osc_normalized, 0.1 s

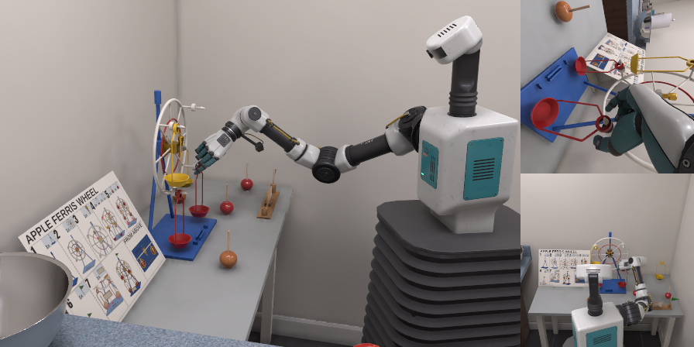R 661 -419 204, 65 -21 -73, 33 94 2, 30, tips 15 15 124, 15 78 126, 6 43 74, -10 40 66, -21 39 59. Base. Camera 740 1114 738, -17 -93 -34, -99 16 4

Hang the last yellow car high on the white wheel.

[-0.050, 0.013, 0.062, 0.030, -0.005, -0.028, 0.36, 0.000, 0.000, 0.000, 0.000, 0.000, 0.000, 0.000, 0.000, 0.000, 0.000, 0.000, 0.000, 0.000, 0.000, 0.000, 0.000, 0.000, 0.000]
